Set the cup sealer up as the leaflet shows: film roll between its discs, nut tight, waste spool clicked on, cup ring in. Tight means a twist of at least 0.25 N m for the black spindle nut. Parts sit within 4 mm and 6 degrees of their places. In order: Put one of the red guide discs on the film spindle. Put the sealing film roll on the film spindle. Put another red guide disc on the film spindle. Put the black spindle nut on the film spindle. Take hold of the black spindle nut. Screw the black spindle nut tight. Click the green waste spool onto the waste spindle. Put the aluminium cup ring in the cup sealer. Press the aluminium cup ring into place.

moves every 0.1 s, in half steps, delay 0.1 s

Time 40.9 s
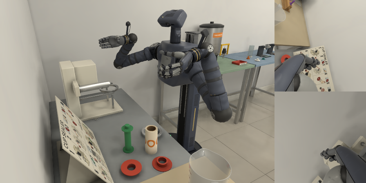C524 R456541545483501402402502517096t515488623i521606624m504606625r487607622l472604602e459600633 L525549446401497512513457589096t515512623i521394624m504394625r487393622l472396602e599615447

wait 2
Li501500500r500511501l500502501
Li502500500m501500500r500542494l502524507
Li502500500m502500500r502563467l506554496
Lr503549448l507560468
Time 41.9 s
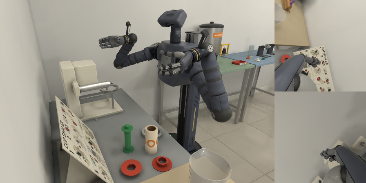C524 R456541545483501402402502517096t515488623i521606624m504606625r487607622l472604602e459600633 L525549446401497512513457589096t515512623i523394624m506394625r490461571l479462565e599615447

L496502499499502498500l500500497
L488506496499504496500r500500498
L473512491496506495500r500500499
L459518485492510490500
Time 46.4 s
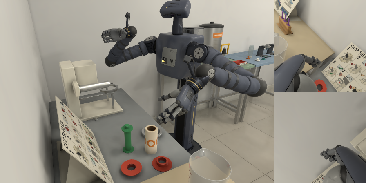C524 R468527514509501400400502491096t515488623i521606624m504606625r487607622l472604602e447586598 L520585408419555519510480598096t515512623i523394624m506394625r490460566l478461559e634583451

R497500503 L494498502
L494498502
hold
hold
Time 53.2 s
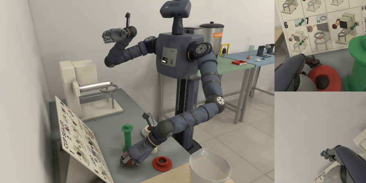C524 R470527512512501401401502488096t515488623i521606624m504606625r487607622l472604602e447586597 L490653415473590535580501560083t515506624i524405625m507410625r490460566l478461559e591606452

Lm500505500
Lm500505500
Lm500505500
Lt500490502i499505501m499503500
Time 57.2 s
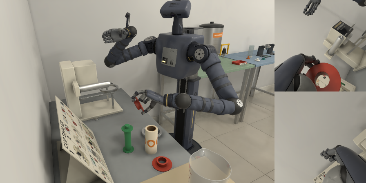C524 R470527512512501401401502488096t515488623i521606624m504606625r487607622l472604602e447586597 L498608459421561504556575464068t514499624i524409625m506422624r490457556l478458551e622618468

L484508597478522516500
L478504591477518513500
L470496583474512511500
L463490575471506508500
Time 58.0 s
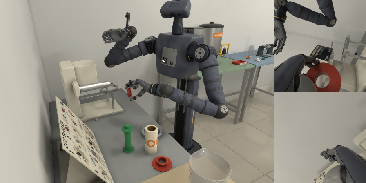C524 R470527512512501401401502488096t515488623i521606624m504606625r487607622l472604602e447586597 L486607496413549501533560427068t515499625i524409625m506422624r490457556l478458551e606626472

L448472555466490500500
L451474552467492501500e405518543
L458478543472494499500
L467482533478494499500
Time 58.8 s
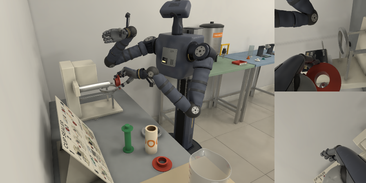C524 R469527512512501401401502488096t515488623i521606624m504606625r487607622l472604602e447586596 L468597514414543473541526413068t515499625i524409625m506422624r490457556l478458551e575630483

hold
Lt503456494i496527499m501512498
L500498500
L497498499500496500500
L492498496500494500500e494496500
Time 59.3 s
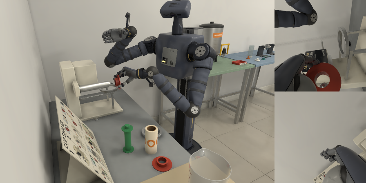C524 R470527512512501401401502488096t515488623i521606624m504606625r487607622l472604602e447586596 L467597514414542472541526413069t515499625i523409625m506422624r490457556l478458551e575630483

L483500493500490500500e490490489
L477500489499488503500e484488485
L472500487499488503500e481486483
L469498486500492500500e477480478
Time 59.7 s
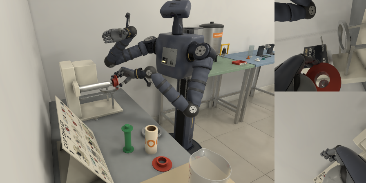C524 R470528512512501401401502488096t515488623i521606624m504606625r487607622l472604602e447586597 L463597512416542465548526416068t515499625i523409625m506422624r490457556l478458551e572629482

L467498484500496500500e478474474
L467498484t502456494m500511498e481478477
L469500486
L472500487
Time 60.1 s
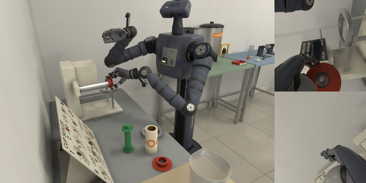C524 R470527512512501401401502488096t515488623i521606624m504606625r487607622l472604602e447586597 L456597509417541463550526418068t515499625i523409625m506422624r490457556l478458551e567624477

L480498490
L487498494t501466498i498520500m501509499
L495500498t500489501i499507501m500503500
Lt500501500i500499500m500499500
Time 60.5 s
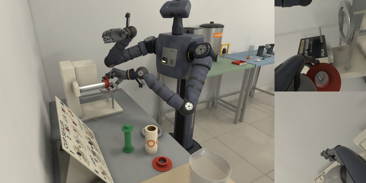C524 R469527512512501401401502488096t515488623i521606624m504606625r487607622l472604602e447586597 L452597507417542463550526417069t515499624i523409625m506422625r490457556l478458551e565622476

L500500500t500501500i500498500m500498500
Lt500502500i500497500m500497500
Lt500502500i499497500m500496500
Lt500510498i500490499m500479500r500500503l501501504
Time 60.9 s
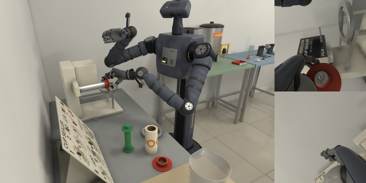C524 R469527512512501401401502488096t515488623i521606624m504606625r487607622l472604602e447586597 L452597507417541463550526417076t515503624i524405625m506419625r490457556l478458551e564622476

Li500492500m500476501r500501504l500501503
Lt500506499m501482500r500502507l501502506
Li500498500r500501504l500501503
Lr500499503l500500503
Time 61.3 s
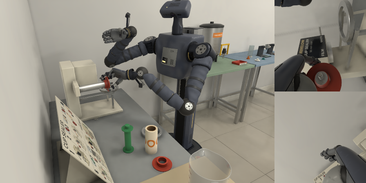C524 R470527512512501401401502488096t515488623i521606624m504606625r487607622l472604602e447586597 L452597507417541463550526417096t515512623i524395625m506396626r490459561l478460555e564622476

Lm500499500r500500502l500500502
Lr500500502
hold
Lr500501501l501500501
Lr500501501
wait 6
L505500502
L515500505
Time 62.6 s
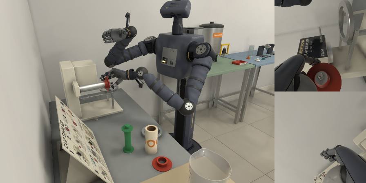C524 R470527512512501401401502488096t515488623i521606624m504606625r487607622l472604602e447586597 L452597507417541463550526417096t515513623i524394624m506394625r490460566l479461559e564622476

L527500511
L538500516
L546500515504498499500
L552502509508496497500
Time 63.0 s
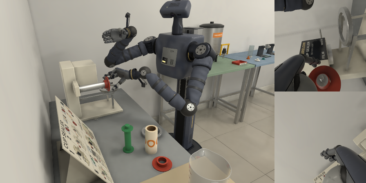C524 R469527512512501401401502488096t515488623i521606624m504606625r487607622l472604602e447586597 L457597509417541463550526417096t515513623i524394624m506394625r490460566l479461559e568624477

L549502495511492496500
L544504482516490492500t500491502i500504501m500504500
L536504464522486490500t500484502i500512501m500512500
L529506451528484488500i500513501m500512500
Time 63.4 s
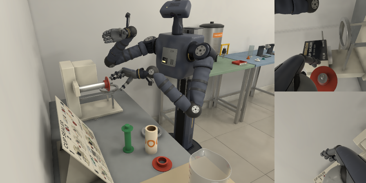C524 R470527512512501401401502488096t515488623i521606624m504606625r487607622l472604602e447586597 L468597509420547463555532423096t515510623i523396625m506395625r490460566l479461559e575627478

L525506444530482489500t500496500i500509500m500511500
L524508442530482489500t500498500m500505500e524506502
L526506442529482487500t500496500i500501500m500501500e520504501
L526508442529482487500t501485500i500506501m500505500r500500498l500500498
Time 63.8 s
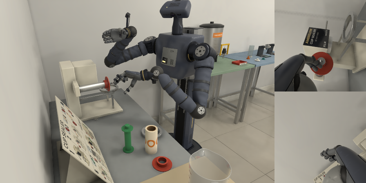C524 R469527512512501401401502488096t515488623i521606624m504606625r487607622l472604602e447586597 L474599497430562465567542439074t515498625i523409626m506409625r490460566l479461559e581629478

L523508441529482487500t500498500i500501500m500502500r500500501l500501500
L523508441529482487500t500505500m500500499r500500501
L525506444530482489500i500497499m500498500l500500501
L525506446530480489500t500504499
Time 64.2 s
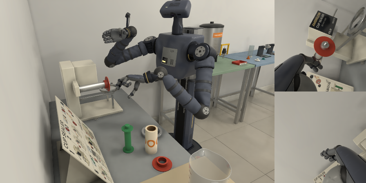C524 R470527512512501401401502488096t515488623i521606624m504606625r487607622l472604602e447586597 L480602484440575472578547459067t515493625i523411626m506411625r490460566l479461559e585628476

L527506450529478492500
L525506453529478492500
L525506457529478492500
L526506459528478494500
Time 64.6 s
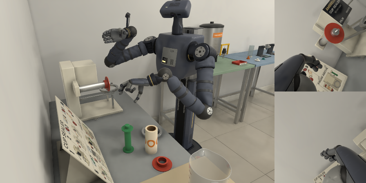C524 R470527512512501401401502488096t515488623i521606624m504606625r487607622l472604602e447586597 L486603474449584482586548483072t515497624i523410625m506410625r490460566l479461559e589628476

L528506460528476494500e506508511
L528504460528476494500e502506510
L527504463528476494500
L526506461528476494500
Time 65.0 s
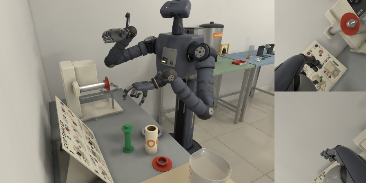C524 R470527512512501401401502488096t515488623i521606624m504606625r487607622l472604602e447586597 L493605465455589493589545508072t515497624i523410625m506410625r490460566l479461559e590630478

L526506461528478494500
L526506461527478492500
L527506458527476492500
L527508458526476495500
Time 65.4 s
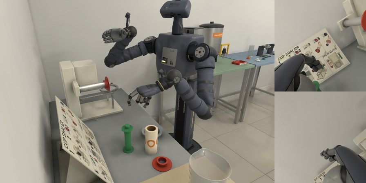C524 R470527512512501401401502488096t515488623i521606624m504606625r487607622l472604602e447586597 L499606457459591505587537533072t515497624i523410625m506410625r490460566l479461559e591630478

L527510456526476495500
L528512454525474493500
L528514449525474493500
L527516450525474493500e494498496
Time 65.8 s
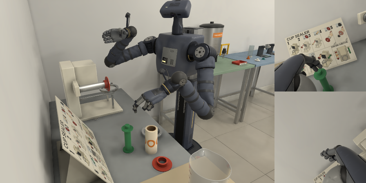C524 R470527512512501401401502488096t515488623i521606624m504606625r487607622l472604602e447586597 L505609448461591517580524555072t515497624i523410625m506410625r490460566l479461559e591629477

L527518450525476493500e492498496
L525516453523476494500
L521514458519480493500
L518512468515484495500
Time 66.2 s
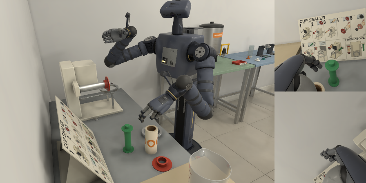C524 R469527512512501401401502488096t515488623i521606624m504606625r487607622l472604602e447586597 L511612437461588527569508572072t515497624i523410625m506410625r490460566l479461559e590629476

L513506478509488497500
L506504487506492498500
L502502495
hold
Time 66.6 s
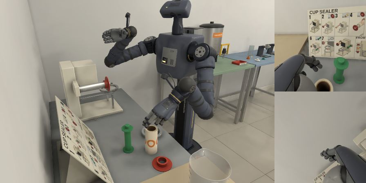C524 R470527512512501401401502488096t515488623i521606624m504606625r487607622l472604602e447586597 L513614432461587531561500579072t515497624i523410625m506410625r490460566l479461559e590628475

hold
L501506502
L501516502
L501528502
L503536501501500502500
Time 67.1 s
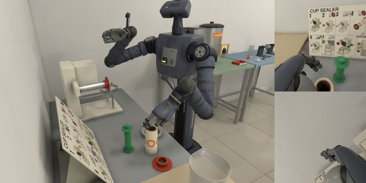C524 R470527512512501401401502488096t515488623i521606624m504606625r487607622l472604602e447586597 L514616432461587531561500579072t515497624i523410625m506410625r490460566l479461559e591629476

L503542501
L500544500
L500540500
L500532500
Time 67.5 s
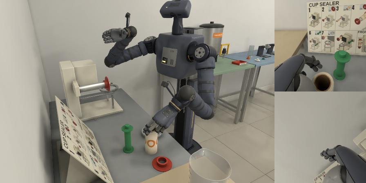C524 R470527512512501401401502488096t515488623i521606624m504606625r487607622l472604602e447586597 L514624432460586531561500579072t515497624i523410625m506410625r490460566l479461559e594631480

L500522500
L501514502
hold
L500500500
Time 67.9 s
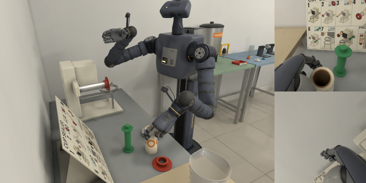C524 R470527512512501401401502488096t515488623i521606624m504606625r487607622l472604602e447586597 L514630432460586531561500579072t515497624i523410625m506410625r490460566l479461559e596633483

Lt500494500i500505500m500504500
Lt500493500m500505500
Lt500494500i500506500m500505500
Lt500495500i500505500m500505500
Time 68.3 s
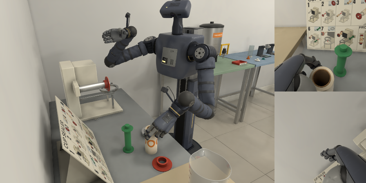C524 R470527512512501401401502488096t515488623i521606624m504606625r487607622l472604602e447586597 L514630432460586531561500579063t515491624i523414625m506414625r490460566l479461559e596633483

Lt500495500i500505500m500505500
Lt500495500i500505500m500505500
Lt500501500i500505500m500505500
Lt500492500i500504500m500504499
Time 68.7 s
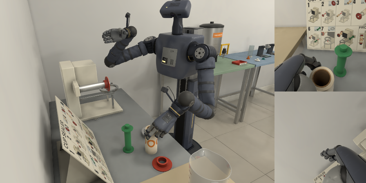C524 R470527512512501401401502488096t515488623i521606624m504606625r487607622l472604602e447586597 L514630432460586531561500579054t515488624i523419625m506419626r490460566l479461559e596633483

Lt502474496i499511499m500511497r500500497l500500498
Lt504458489i499518497m500517495l501500497
Lt504456486i498521496m499520494r500500497
Lt504455485i498523495m499522493r500500497l501499497
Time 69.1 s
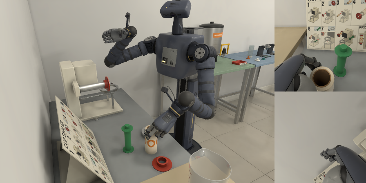C524 R470527512512501401401502488096t515488623i521606624m504606625r487607622l472604602e447586597 L514630432460587531561500579050t515485624i524420625m506420625r490460563l479461557e596633483

Lm500523493r500500497
Li498524495r500500497l500500498
Lr500500497l500500498
hold
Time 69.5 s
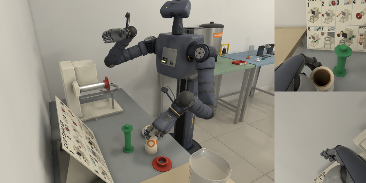C524 R470527512512501401401502488096t515488623i521606624m504606625r487607622l472604602e447586597 L514630432460587531561500579050t516485625i525421625m506420625r490460560l479460554e596633483

L500494500r500499498l500499498
L500488500
L499480503
L500472506499502503500r499499499l500499499
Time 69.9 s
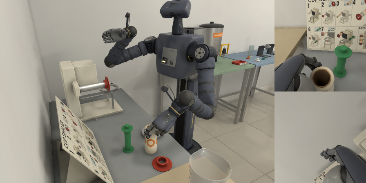C524 R469527512512501401401502488096t515488623i521606624m504606625r487607622l472604602e447586597 L514629432461587531561500579050t515485625i525421625m507420625r490459558l479459552e595633482

L497466516496506506500
L493464528492508507500
L490470544488510513500r500499499
L486476556485514518500
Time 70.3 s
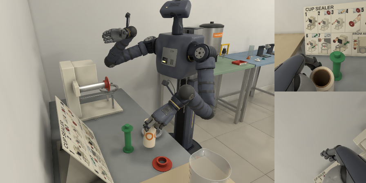C524 R470527511512501401401502488096t515488623i521606624m504606625r487607622l472604602e447586597 L513621436458586529565506576050t515485625i525421625m507420625r490458557l478458551e595632482

L483480566482518521500
L482484573478518523500
L483488576478518523500e516522562
L482486574478520523500e516518562
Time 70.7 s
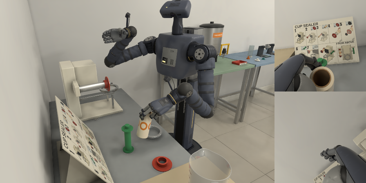C524 R470527512512501401401502488096t515488623i521606624m504606625r487607622l472604602e447586597 L508618451448582522571528565050t515485625i525421625m507420625r490458556l478458551e598636491

L482486573478520523500e530510547
L483486570478518523500e550502527
L485486565478518523500e548500521
L486486560476516521500t506455484i496523495m499522494r500499499
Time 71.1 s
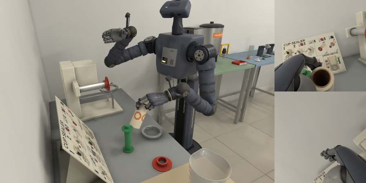C524 R469527512512501401401502488096t515488623i521606624m504606625r487607622l472604602e447586597 L504615466437576517573549548050t515485625i525421625m507420625r490458556l478458551e605639501

L486484554473514520500
L486484550473514520500
L489484546471514521500
L490484544471512519500
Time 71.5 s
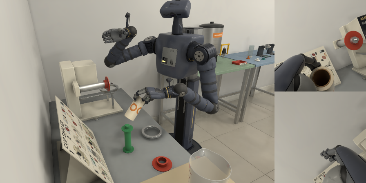C524 R469527512512501401401502488096t515488623i521606624m504606625r487607622l472604602e447586597 L500611478428568509568568528050t518485625i523421625m506421625r490457556l478458551e611639507

L490482542471512519500t502455484
L488482543471512519500
L488484545471512519500
L490484548470514517500
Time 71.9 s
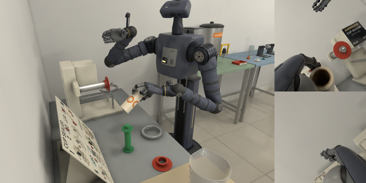C524 R470527512512501401401502488096t515488623i521606624m504606625r487607622l472604602e447586597 L498607486420560502560580508050t518485625i523421625m506421625r490457556l478458551e616637506

L489484553471514515500t501455484e508494476
L488484555471514513500e499496479
L486486560468514512500
L486486562468514512500
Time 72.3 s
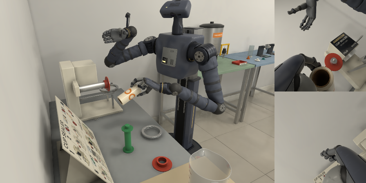C524 R470527512512501401401502488096t515488623i521606624m504606625r487607622l472604602e447586597 L495603499413550498549585480050t517485625i523421625m506421625r490457556l478458551e618636501

L487484564468514512500
L487484564467514510500t501456484
L489484564467514510500
L488486560469514509500
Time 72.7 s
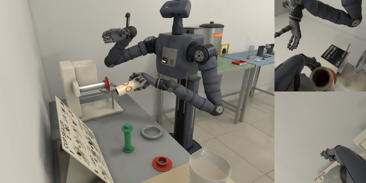C524 R470527512512501401401502488096t515488623i521606624m504606625r487607622l472604602e447586597 L491600513410542495540580455050t516485624i523421625m506421625r490457556l478458551e614636497

L491488550475512507500
L493490541481510507500
L495492527487506505500
L497496516491504503500
